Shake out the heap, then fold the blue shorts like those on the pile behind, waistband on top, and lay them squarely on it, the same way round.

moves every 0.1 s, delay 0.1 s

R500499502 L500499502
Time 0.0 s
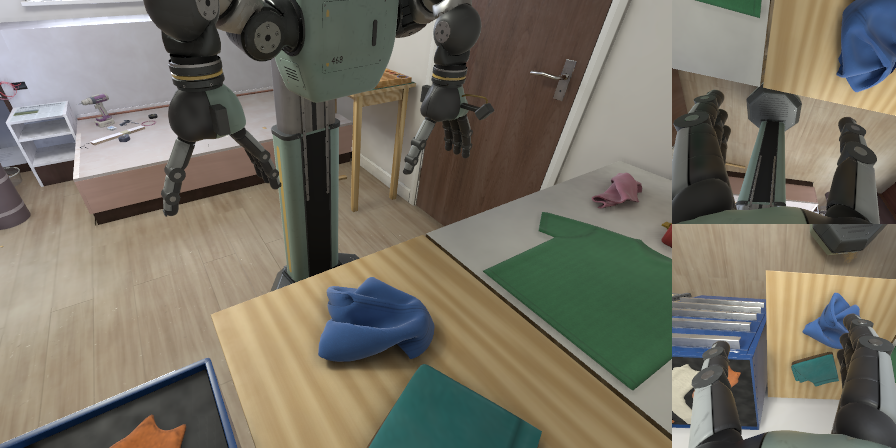C537 R455573363500600501580500560126t500425645i523574647m500574647r477574647e411482422 L547589421500600501420500440126t500576645i523426647m500426647r477426647e585495482

hold
R501499502 L501499502 B500499500
R502499503 L502499503 B500498500
R503499504 L503500504 B500497500
R503499504 L503500504 B500496500
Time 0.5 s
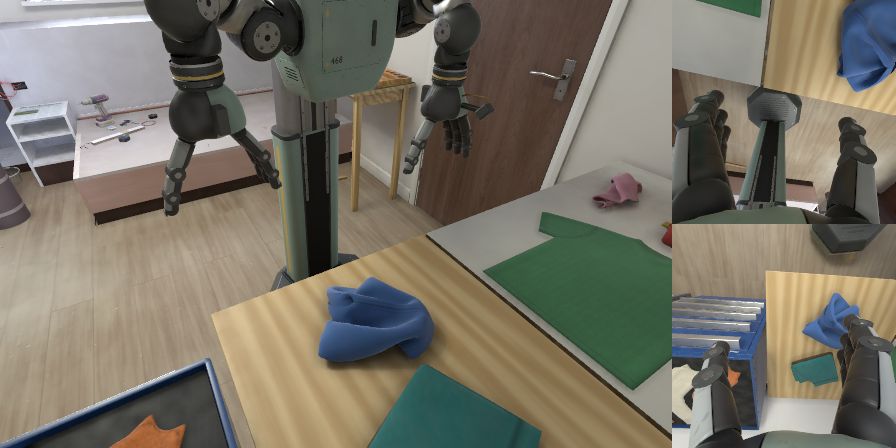C537 R455573363500600501580500560126t500425645i523574647m500574647r477574647e411482422 L547589421500600501420500440126t500576645i523426647m500426647r477426647e585495482

R504499504 L504499504 B500495500
R505499505 L505499505 B500495500
R506499506 L506499505 B500494500
R506498507 L507499506 B500493500
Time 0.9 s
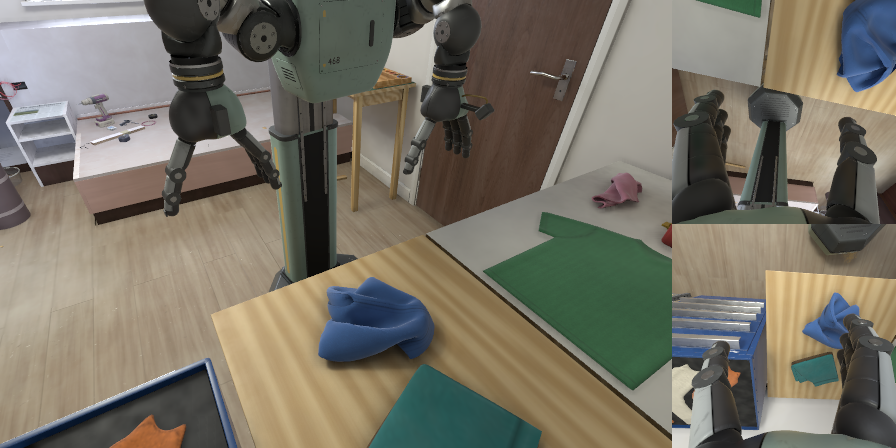C537 R455573363500600501580500560126t500425645i523574647m500574647r477574647e409482420 L547589421500600501420500440126t500576645i523426647m500426647r477426647e585495482

R507498507 L507499507 B500491500
R507499507 L507499507 B500491500
R508500507 L508499507 B500490500
R509499508 L509499508 B500489500
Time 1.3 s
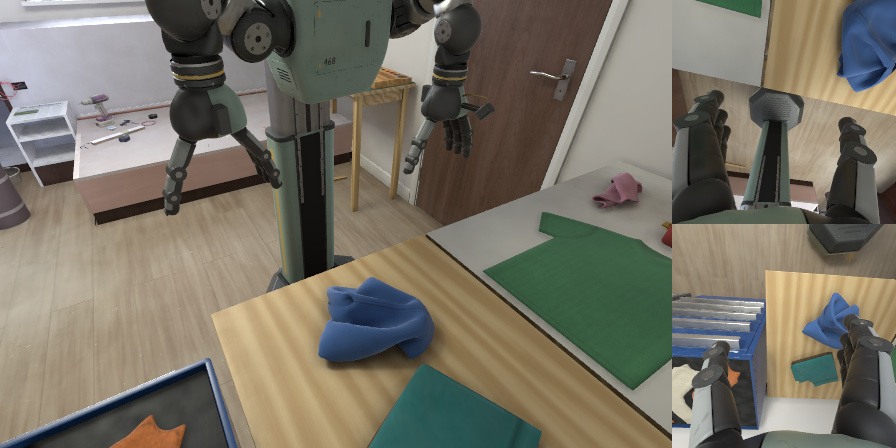C537 R455573363500600501580500561126t500425645i523574647m500574647r477574647e407481418 L547589421500600501420500440126t500576645i523426647m500426647r477426647e585495482

R510498509 L510499509 B500489500
R510499509 L510499509 B500489500
R511499509 L511499509 B500487500
R511498509 L511499509 B500486501
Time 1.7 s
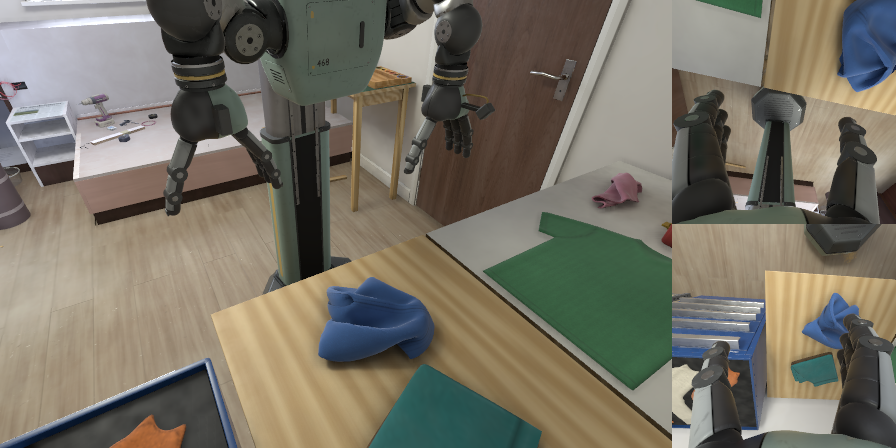C537 R456573363500600501580500561126t500425645i523574647m500574647r477574647e404481415 L548589421499600501420500440126t500576645i523426647m500426647r477426647e585495482

R511499510 L511500510 B500486500
R511499510 L511500510 B500486500
R513498511 L513499511 B500485500
R513499511 L513499511 B500485500
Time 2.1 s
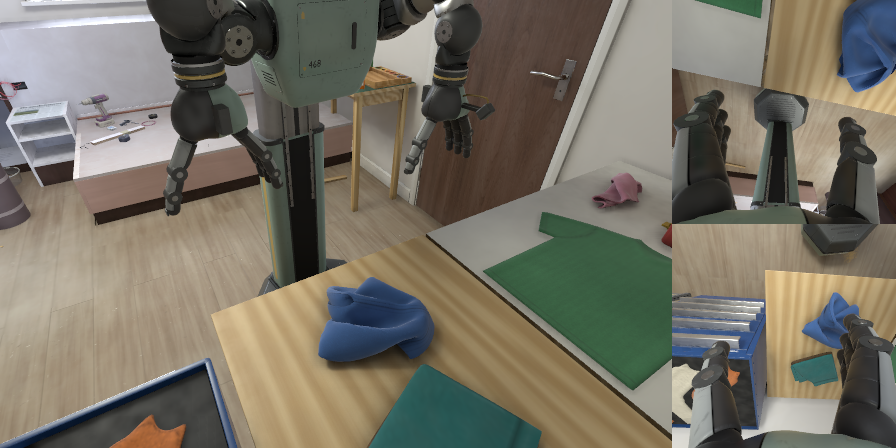C537 R456573363500600501580500560126t500425645i523574647m500574647r477574647e401480411 L548589421499600501420500440126t500576645i523426647m500426647r477426647e585495482

R514499512 L514499512 B500484500
R513499511 L513500511 B500484500
R514499511 L514500511 B500484500
R513499511 L513499511 B500484500
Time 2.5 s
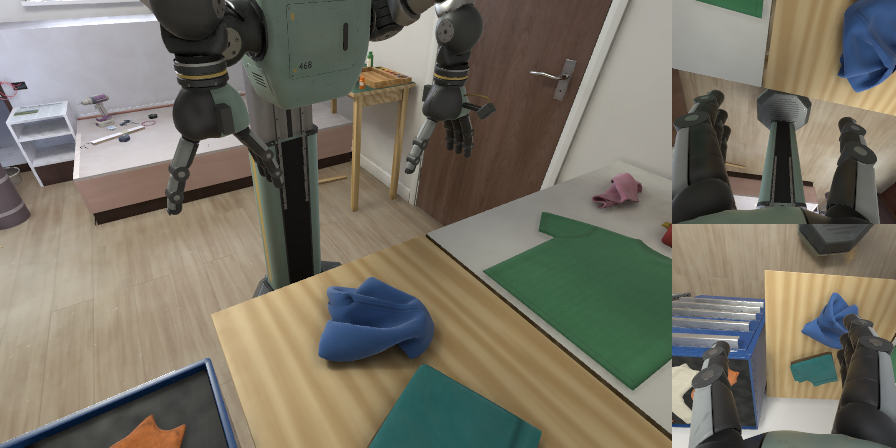C537 R456573363499600501580500561126t500425645i523574647m500574647r477574647e397479407 L548589421499600501420500440126t500576645i523426647m500426647r477426647e584495483

R514499512 L514499512 B500483500
R514499513 L514499512 B500483501
R514499512 L514499512 B500483501
R515499512 L514499512 B500483500
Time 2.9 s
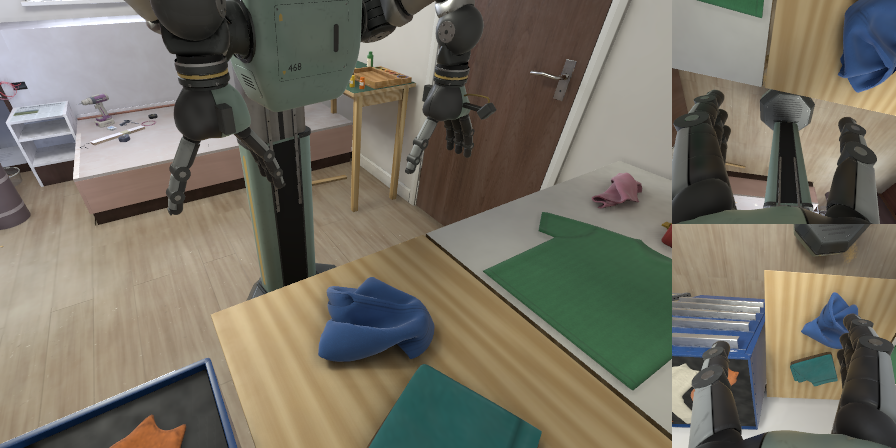C537 R456573364499600501580500561126t500425645i523574647m500574647r477574647e394478402 L548589421499600501420500440126t500576645i523426647m500426647r477426647e582495484

R515499512 L515500512 B500482500
R514499512 L514500512e506498512 B500482500
R514499512 L514499512 B500483500
R514499512 L513499512 B500483500
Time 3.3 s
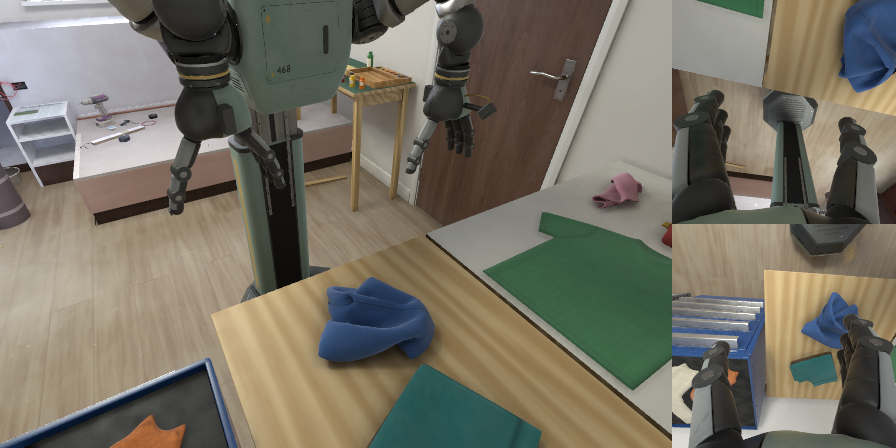C537 R457573364499600501580500561126t500425645i523574647m500574647r477574647e392477396 L548589421499600501420500440126t500576645i523426647m500426647r477426647e580494485

R514499512 L514499512 B500483500
R514498512 L514499512 B500483500
R513499511 L514499511 B500484500
R513499511 L513500511 B500484500
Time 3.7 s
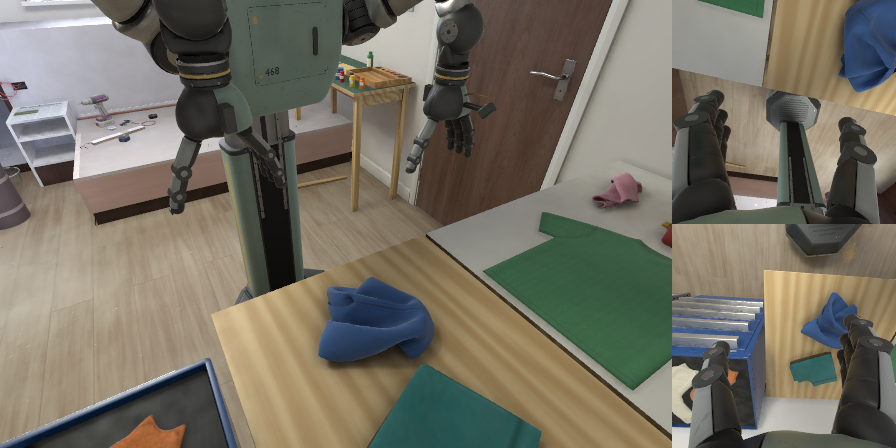C537 R457573364499600501579500561126t500425645i523574647m500574647r477574647e390476392 L548589422499600501420500440126t500576645i523426647m500426647r477426647e577495487

R513499511 L513500511 B500484500
R513499511500500499500 L512499511 B500485500
R512499510 L511499510 B500486500
R511499510 L511499510 B500486500
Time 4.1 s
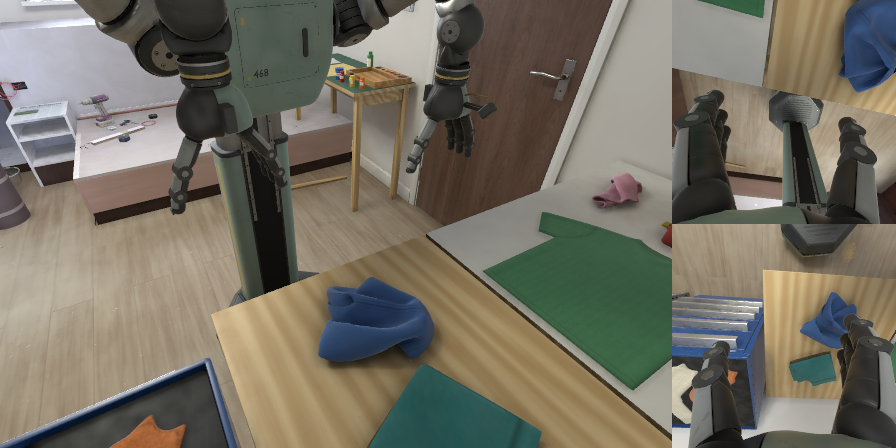C537 R457573364500600501580500561126t500425645i523574647m500574647r477574647e388475387 L549589422499600501420500440126t500576645i523426647m500426647r477426647e574495488

R511499510 L511499509 B500486501
R510499509 L511500509 B500487501
R510499508 L510500509 B500488500
R510499508 L509499508 B500488500
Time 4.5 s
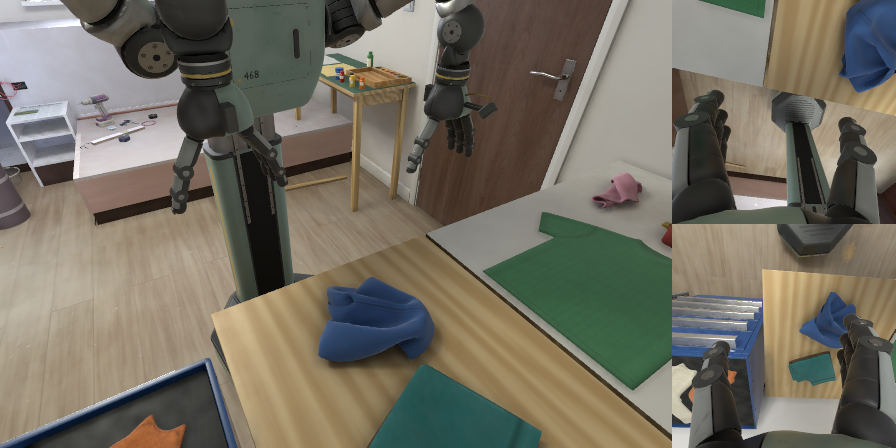C537 R457573364500600501579500561126t500425645i523574647m500574647r477574647e387474383 L549589422499600501420500439126t500576645i523426647m500426647r477426647e572496490

R509500508 L508499507 B500489500
R507500508 L508499507 B500490500
R507499507 L507499507 B500491500
R507499507 L507500507 B500491500
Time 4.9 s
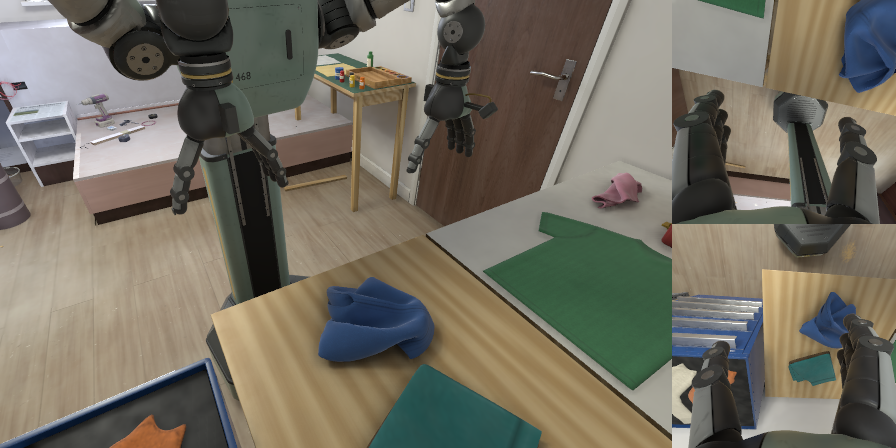C537 R457573364500600501579500561126t500425645i523574647m500574647r477574647e387473380 L549589422499600501420500439126t500576645i523426647m500426647r477426647e569497490

R506499506 L506500506e500498504 B500492500
R505499505 L505499505 B500493500
R504499505 L504499505 B500494500
R503499504e505503495 L504499505 B500494500
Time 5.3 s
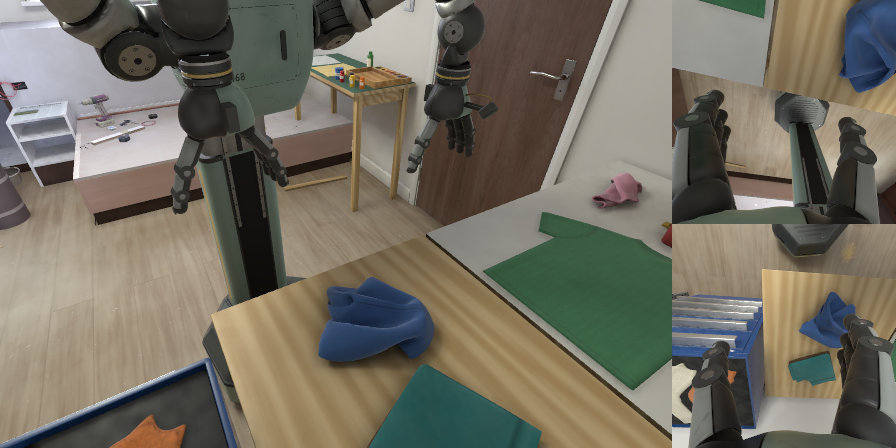C537 R457573364500600501579500561126t500425645i523574647m500574647r477574647e387472378 L549589422499600501420500439126t500576645i523426647m500426647r477426647e567496491

R503500504e504504494 L503499504 B500495500
R502500503e504503496 L502500502 B500497500
R501499502 L501500502 B500498500
R501499502
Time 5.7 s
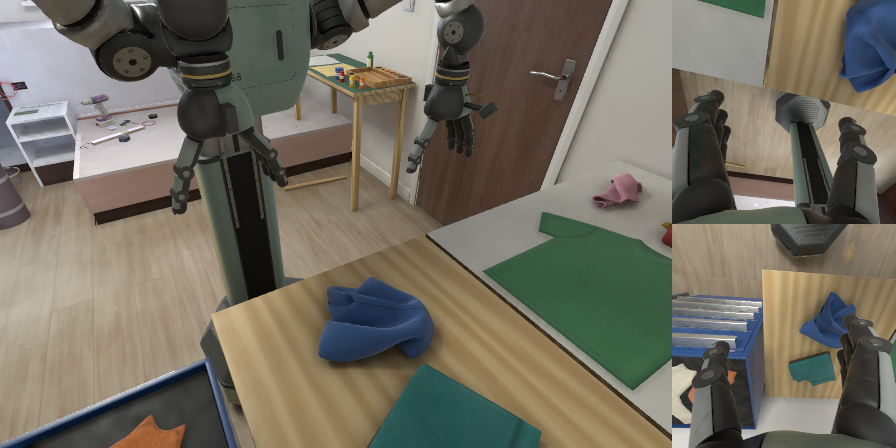C537 R457573364500600501579500561126t500425645i523574647m500574647r477574647e386473375 L549589422499600501420500439126t500576645i523426647m500426647r477426647e566497491

R501499502 L500499502
hold
hold
hold
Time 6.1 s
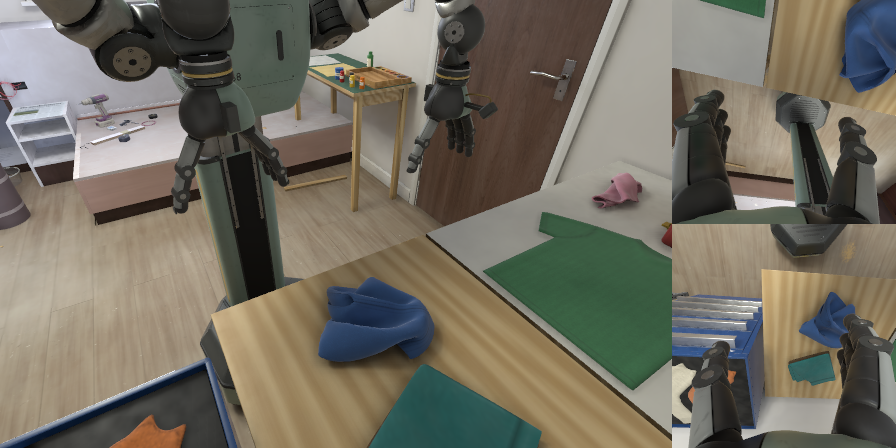C537 R458573364500600501579500561126t500425645i523574647m500574647r477574647e386473375 L549589422499600501420500439126t500576645i523426647m500426647r477426647e566497491

hold
R498499500
R497498498500501499500
R495496494499502499500
R492494490499503498500
R490492487499504497500
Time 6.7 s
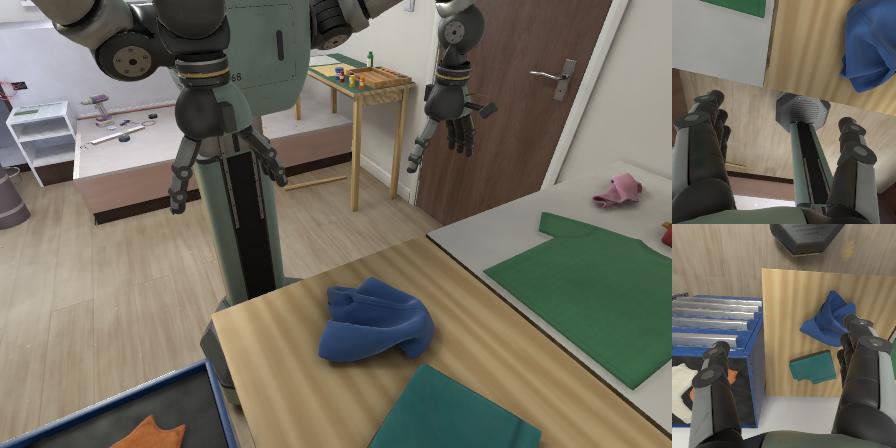C537 R457572363501600500580499560126t500425645i523574647m500574647r477574647e384473375 L549589422499600501420500439126t500576645i523426647m500426647r477426647e566497491

R487491484498504496500e484500504
R484491481498505496500e481500506
R481490480499506495500e478503505
R479489479499507494500e474505505
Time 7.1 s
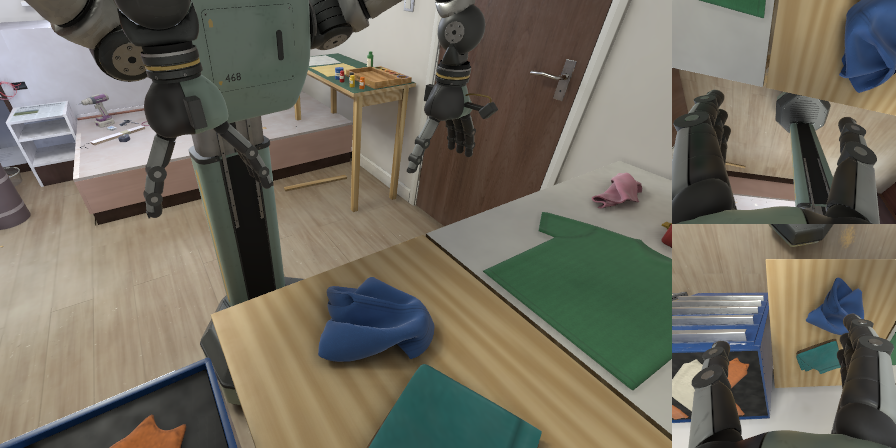C537 R452569355506600498584496555126t500425645i523574647m500574647r477574647e376474377 L549589422499600501420500439126t500576645i523426647m500426647r477426647e566497491

R476489478498507494500e472507506
R474490477499508493500e470510506
R472492477499508492500e467513507
R470494478499508492500e467516507
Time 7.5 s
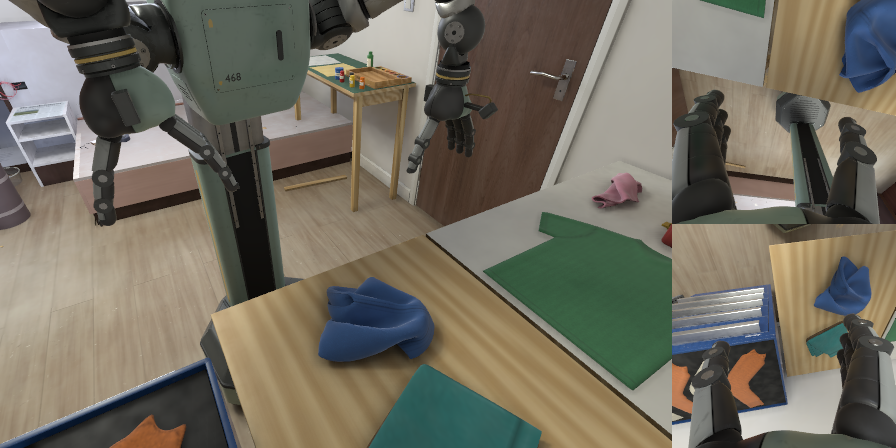C537 R442565345516599496588488545126t500425645i523574647m500574647r477574647e362477380 L549589422499600501420500439126t500576645i523426647m500426647r477426647e566497491

R469497479500508491500e466520507
R470501482501507491500e467524506
R472505484502506490500e467529504
R476509487502505489500e470532503
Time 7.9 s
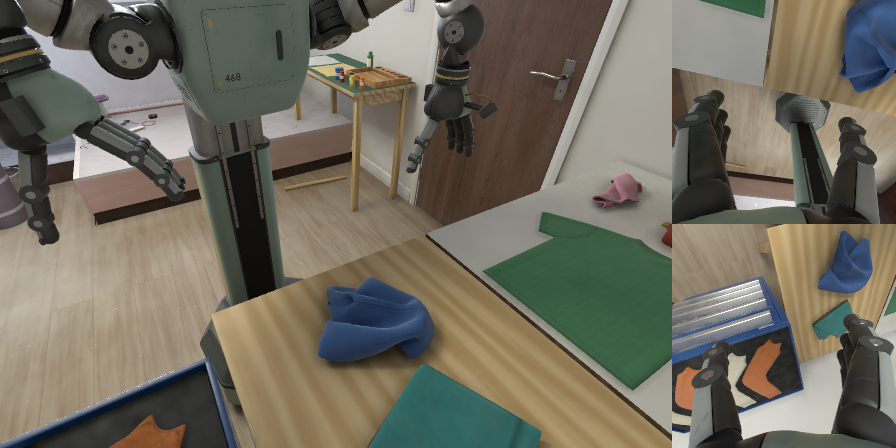C537 R430564336529596494590475534126t500425645i523574647m500574647r477574647e346487383 L549589422499600501420500439126t500576645i523426647m500426647r477426647e566497491

R479514489503504489500e472536502
R485519492503503489500e476540499
R492522496504502489500e480543497
R500525499504500489500e486545494
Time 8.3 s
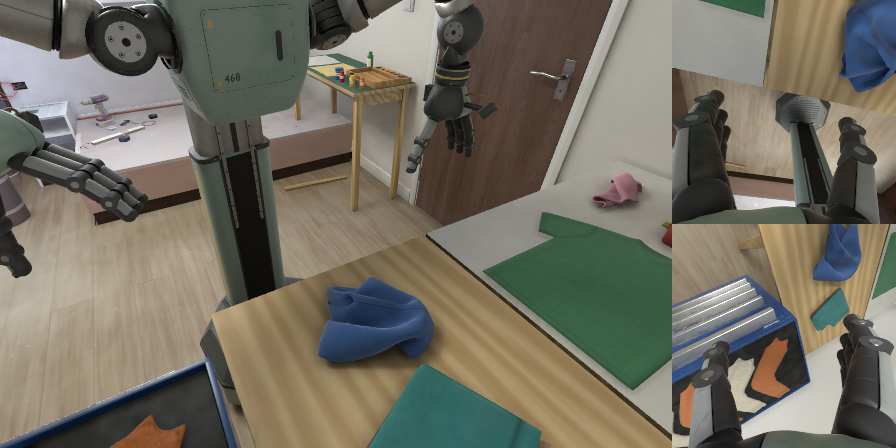C537 R422570330545589497586458527126t500425645i523574647m500574647r477574647e333503384 L549589422499600501420500439126t500576645i523426647m500426647r477426647e566497491

R509527502504497489500e491546491
R518529505504495489500e497548487
R525529508504493489500e504549484
R533530512504491490500
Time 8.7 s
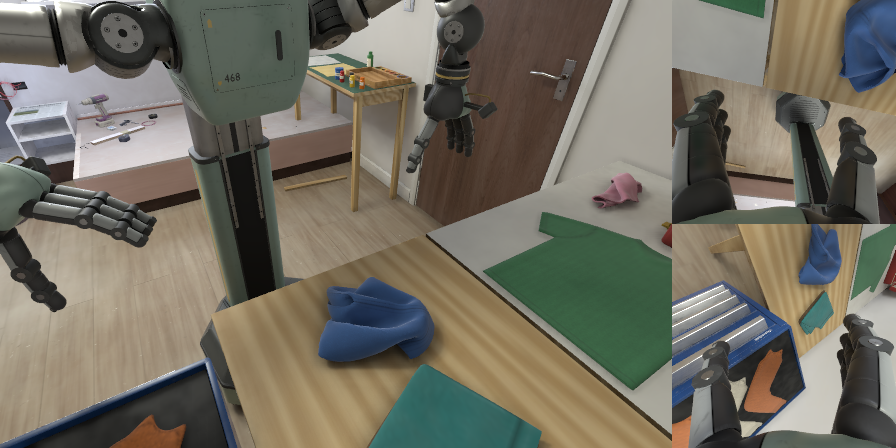C537 R425581330560580504577442527126t500425645i523574647m500574647r477574647e328523381 L549589422499600501420500439126t500576645i523426647m500426647r477426647e566497491

R539529514503490492500e518547477
R544530517503488493500e525541475
R548527520501486494500e531536474
R551526523500484495500e537530473
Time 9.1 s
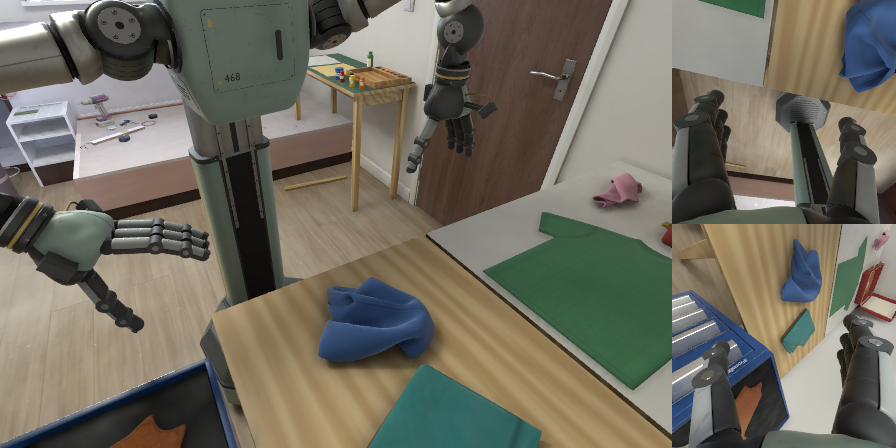C537 R442595336568571519563430534126t500425645i523574647m500574647r477574647e336543372 L549589422499600501420500439126t500576645i523426647m500426647r477426647e566497491

R552525527499482497500e543524472
R550520528497482498500e545516473
R548518529495481499500e547509475
R545515529493481501500e549502477
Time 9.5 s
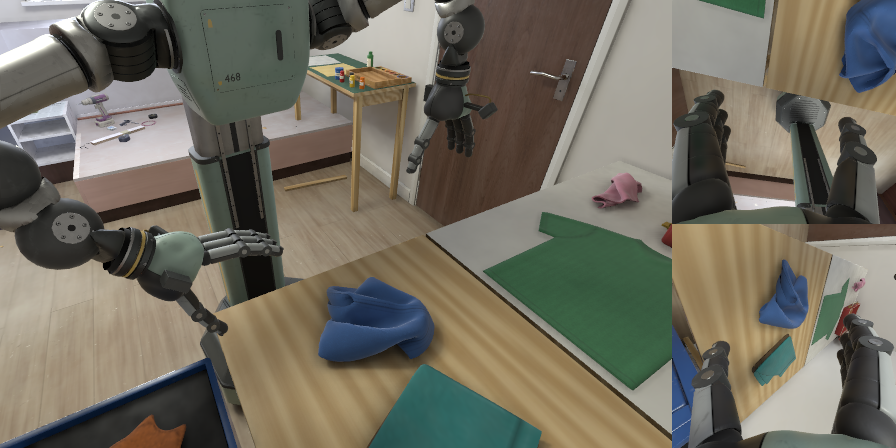C537 R464605347564567536548428550126t500425645i523574647m500574647r477574647e353553360 L549589422499600501420500439126t500576645i523426647m500426647r477426647e566497491

R540514529492481502500e551496478
R534513525491481503500e551490481
R530512522489481504500e551484484
R524510518488481504500e549480487
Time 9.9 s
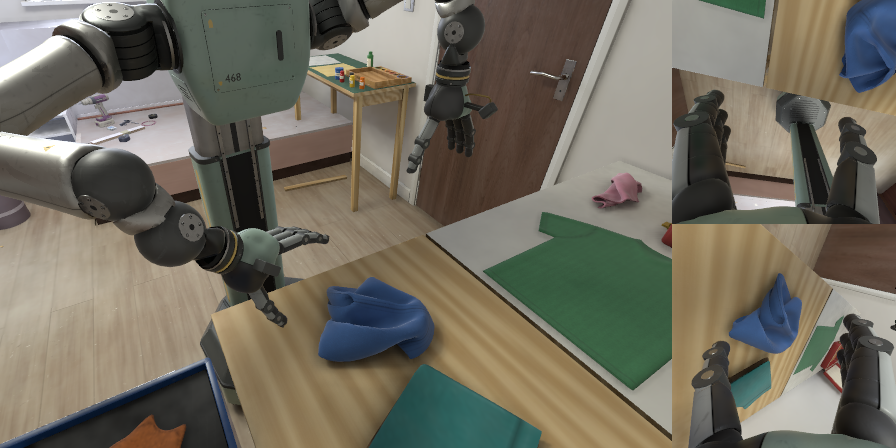C537 R481613359550573546532435569126t500425645i523574647m500574647r477574647e374552351 L549589422499600501420500439126t500576645i523426647m500426647r477426647e566497491

R518509512487482505500e545478492
R514508507486483506500e545475494
R510507502486485506500e540474498
R507505497486486506500e538471500
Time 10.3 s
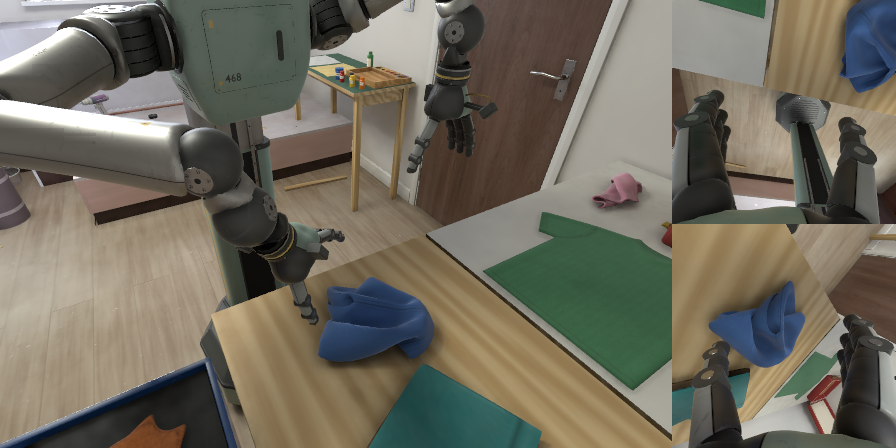C537 R490618364532585542514452587126t500425645i523574647m500574647r477574647e394542347 L549589422499600501420500439126t500576645i523426647m500426647r477426647e566497491

R504502492486487507500e536472502
R502501489486488507500e532473504
R500499486486489506500e527474506
R499495484487490506500e525476507
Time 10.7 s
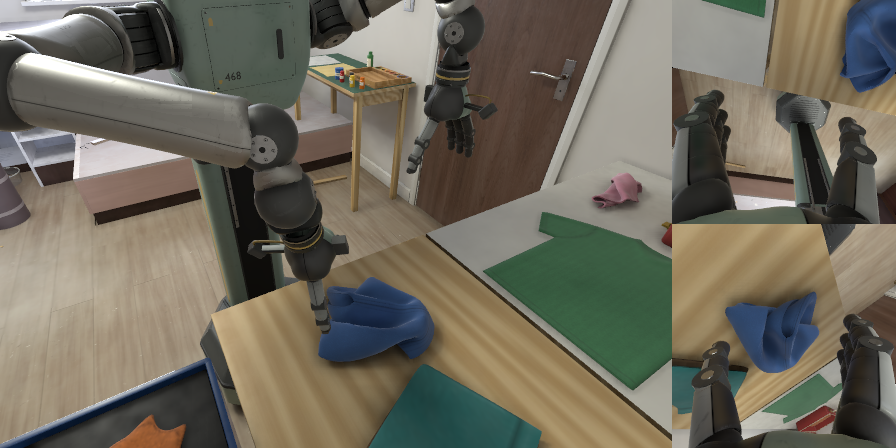C537 R492620361516595528499472596126t500425645i523574647m500574647r477574647e408530348 L549589422499600501420500439126t500576645i523426647m500426647r477426647e566497491

R498495484488492506500e523478508
R497494484489493505500e520480508
R497493485490494504500e517482508
R497493487492496504500e515487507
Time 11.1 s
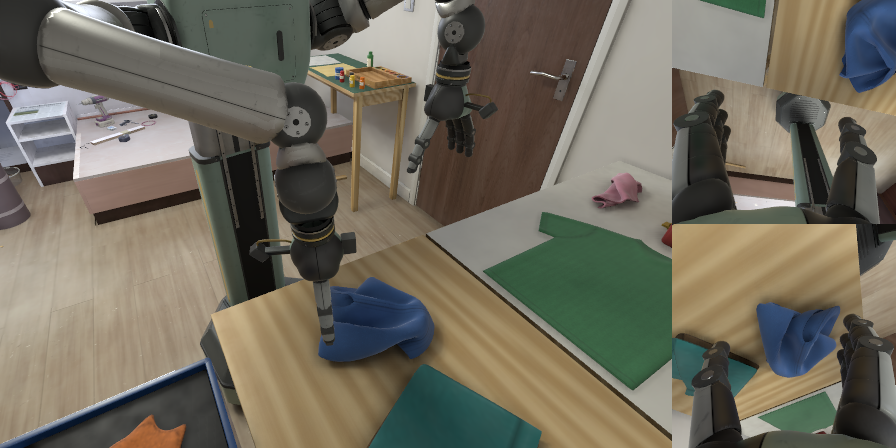C537 R491618353506599512487489599126t500425645i523574647m500574647r477574647e417520352 L549589422499600501420500439126t500576645i523426647m500426647r477426647e566497492

R497494488493497503500e512490506
R498495491495497502500e510492505
R498496494496498502500
R498497498
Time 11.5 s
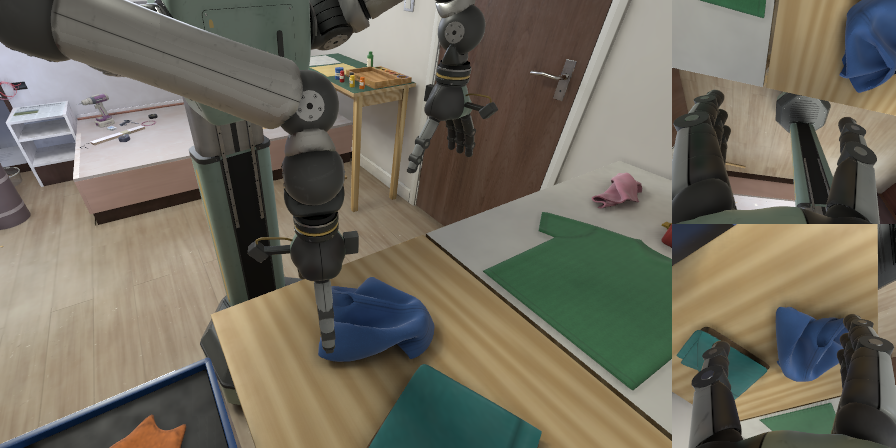C537 R490616347501600502482498598126t500425645i523574647m500574647r477574647e421514354 L549589422499600501420500439126t500576645i523426647m500426647r477426647e566497492

R499498500
hold
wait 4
R498499501
hold
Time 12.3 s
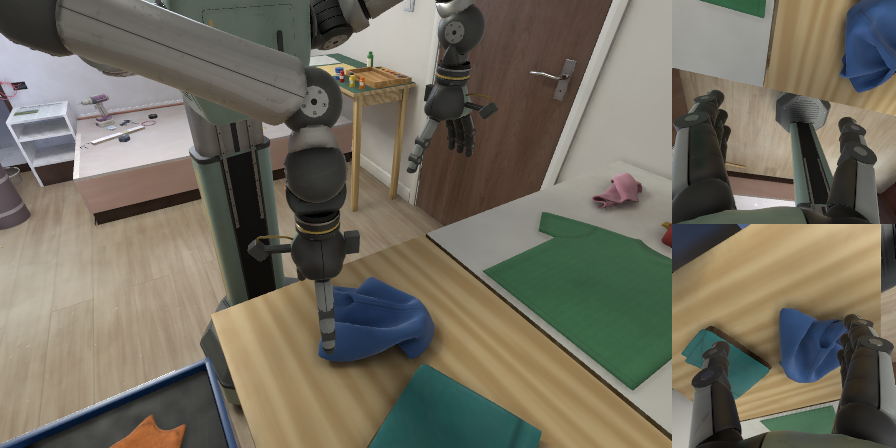C537 R490615346500600500481500598126t500425645i523574647m500574647r477574647e422513355 L549589422499600501420500439126t500576645i523426647m500426647r477426647e566497492

hold
R499500501
R500502501t500504500i500496500m500496500r500496500
R500505501t500507500i500493500m500493500r500493500
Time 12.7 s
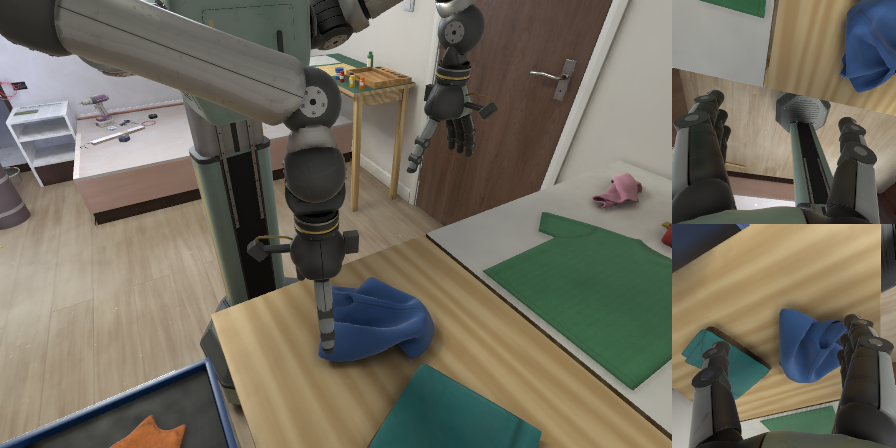C537 R490616346500600500481500598126t500425645i523574647m500574647r477574647e422513355 L549589422499600501420500439126t500576645i523426647m500426647r477426647e566497492

R500506501t500510500i500490500m500490500r500490500
R501507501t500510500i500490500m500490500r500490500
R501508501500501500500t500509500i500490500m500490500r500490500
R501509501t500507499i500490499m500490499r500490499
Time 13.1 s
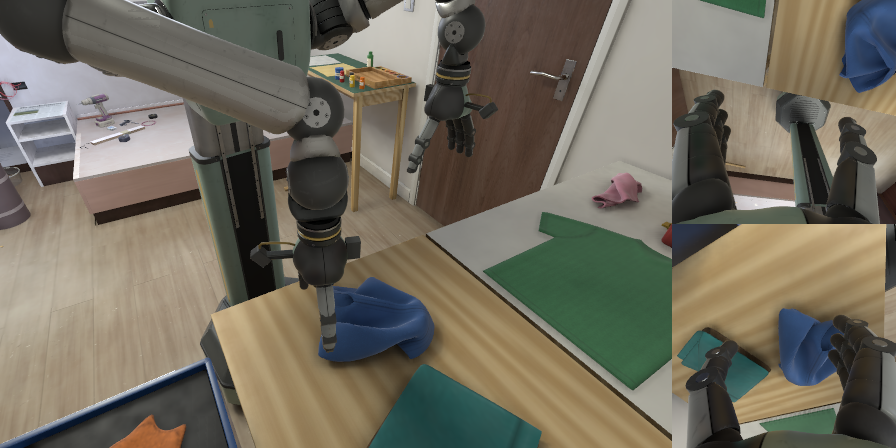C537 R491619346500600500481500598107t500436646i523561647m500561647r477561647e423515354 L549589422499600501420500439126t500576645i523426647m500426647r477426647e566497492

R501508501t500506499i500489499m500489499r500489499
R501508501t500506500i500489500m500489500r500489500
R501509501t500507499i500489500m500489500r500489500
R501509501500501500500t500508499i500489500m500489500r500489500
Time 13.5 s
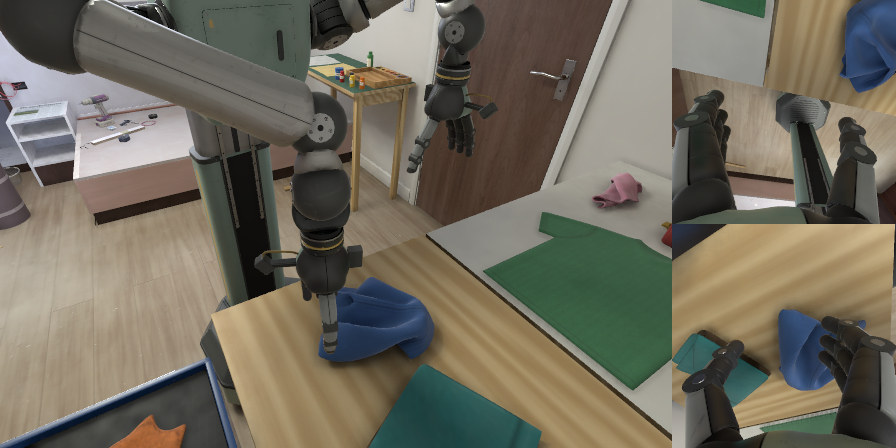C537 R492623346500600500482500598087t500443645i523548646m500548646r477548646e425518354 L549589422499600501420500439126t500576645i523426647m500426647r477426647e566497492

R501508501t500509500i500489500m500489500r500489500
R501508501t500510500i500495500m500495500r500495500
R501508501t500510500i500495500m500495500r500495500
R501508501499501500500t500510500i500495500m500495500r500495500
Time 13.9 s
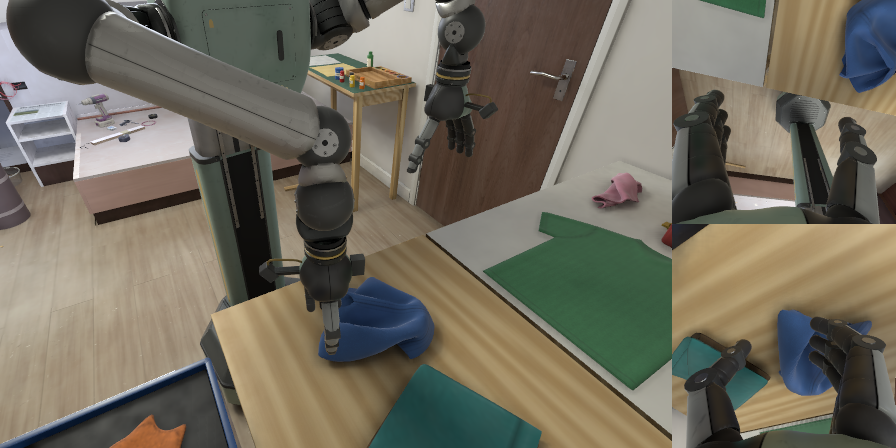C537 R493627347500600500483500599067t500453645i523538646m500538646r477538646e426520354 L549589422499600501420500439126t500576645i523426647m500426647r477426647e566497492

R500508501t500510500
R500508501t500503500i500498500m500498500r500498500
R501509501t500509499i500494499m500494499r500494499
R502509501500501499500t500502500i500499500m500499500r500499500
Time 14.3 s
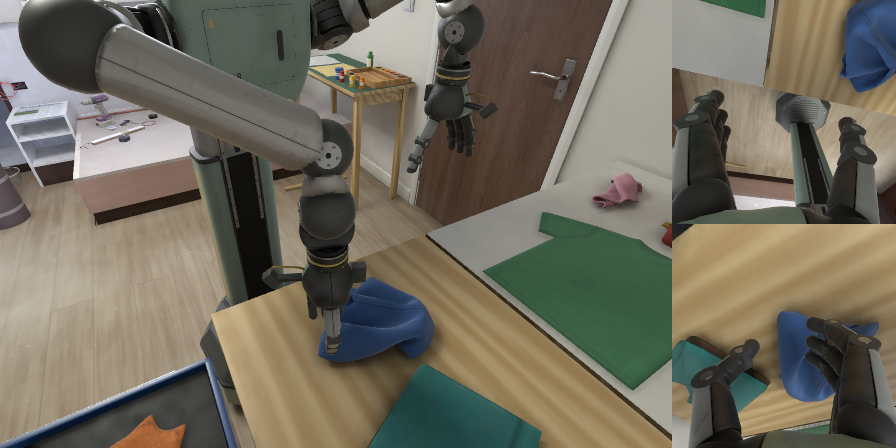C537 R493631347499600500484500599054t500462645i523533646m500533646r477533646e428523354 L549589422499600501420500439126t500576645i523426647m500426647r477426647e566497492

R501508501t500503500i500499500m500499500r500499500
R500508501i500502501m500502501r500502501
R500508501
R501507500500501500500
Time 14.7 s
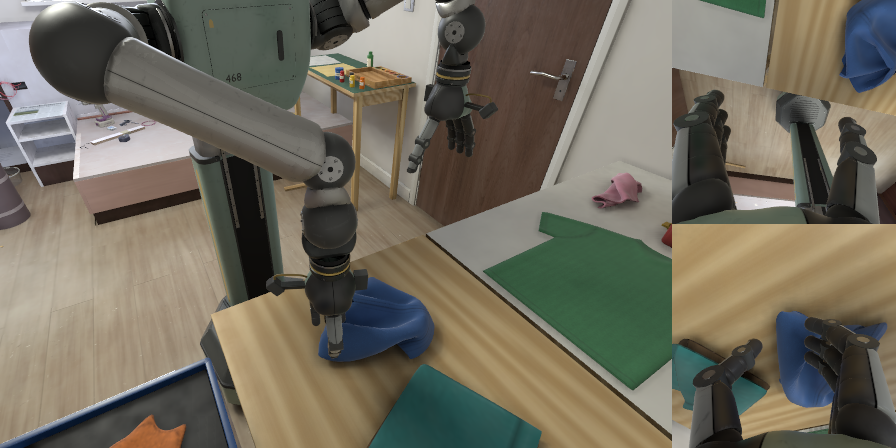C537 R494635347500600500485500599049t500465645i523532647m500532647r477532647e429526354 L549589422499600501420500439126t500576645i523426647m500426647r477426647e566497492

R501506500
R500505501
R500504501
hold
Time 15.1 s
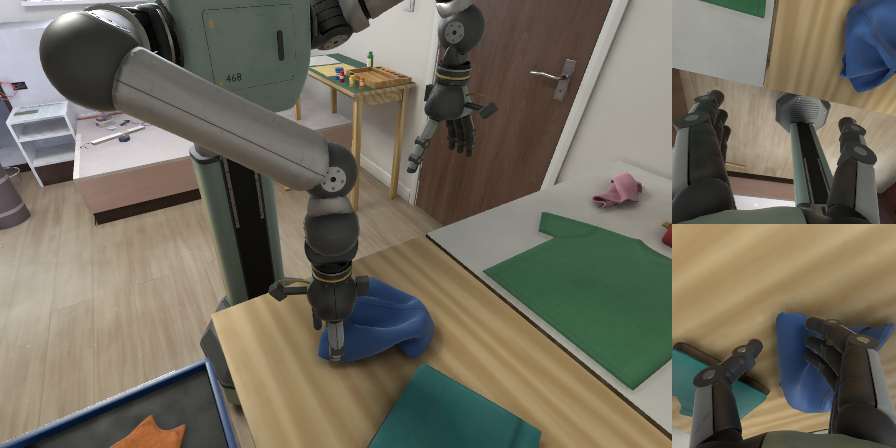C537 R495638347500600500486500599050t500465645i523533647m500533647r477533647e430528355 L549589422499600501420500439126t500576645i523426647m500426647r477426647e566497492

hold
hold
R499501501
R499504501
R499508500e507504503
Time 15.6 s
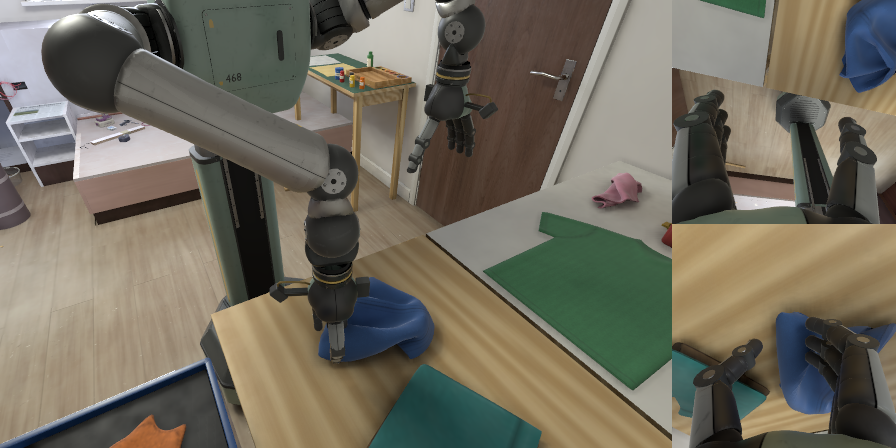C537 R495638347500600500486500599050t500465645i523533647m500533647r477533647e431529355 L549589422499600501420500439126t500576645i523426647m500426647r477426647e566497492

R499510500
R499510501
R498511501
R498511501
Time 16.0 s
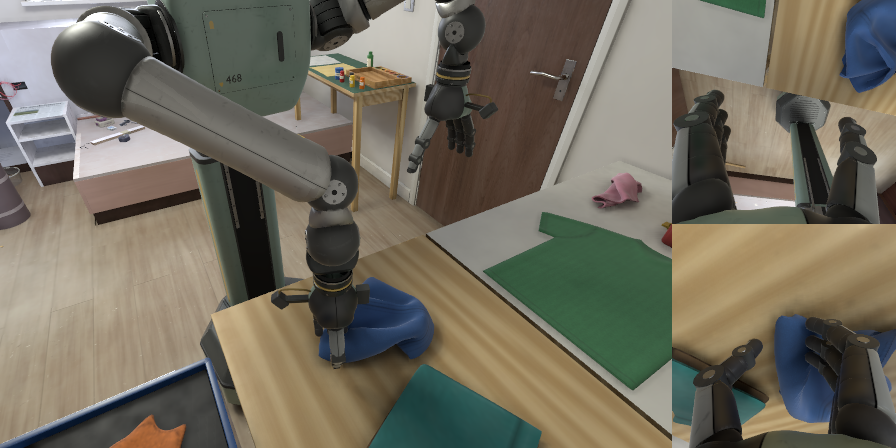C537 R495643347500600500486500599050t500465645i523533647m500533647r477533647e432531355 L549589422499600501420500439126t500576645i523426647m500426647r477426647e566497492

R499511500
R500508500
R499507501r500500499
hold
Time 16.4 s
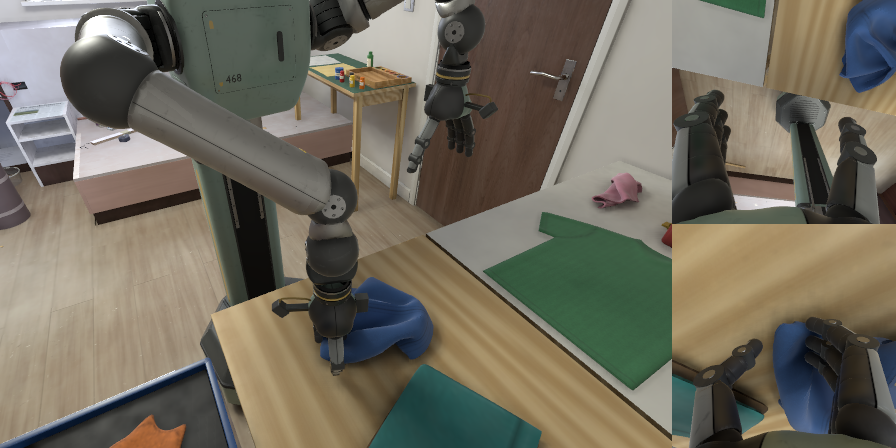C537 R495647347500600500486500599050t500465645i523533647m500533647r477533647e433534356 L549589422499600501420500439126t500576645i523426647m500426647r477426647e566497492

Rr500501500
Rm500501500r500502501
hold
Rr500502501
Rt500501500i500498500m500498500r500500501
Rt500505500i500495500m500495500r500496501
hold
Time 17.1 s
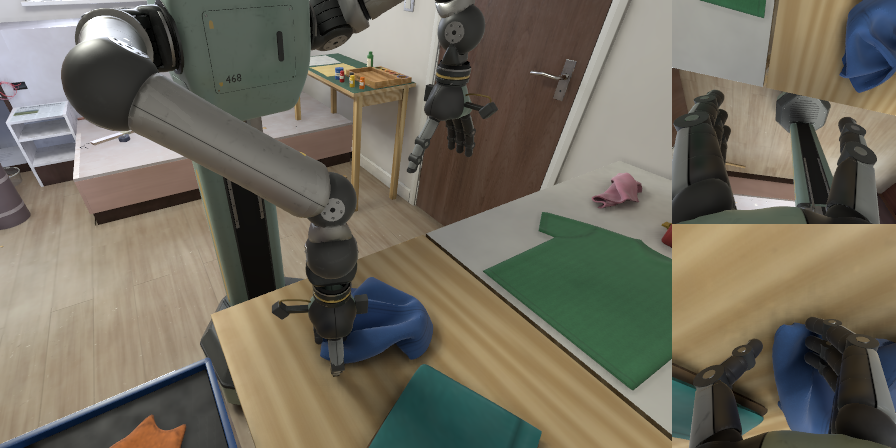C537 R495648347500600500486500599048t500466645i523532647m500532647r477532646e433534356 L549589422499600501420500439126t500576645i523426647m500426647r477426647e566497492

Rt500502500i500498500m500499500r500500501
Rt500508499i500495499m500496499r500496500
Rt500501500i500499500m500499500r500500501
Rt500505499i500496499m500497499r500497499
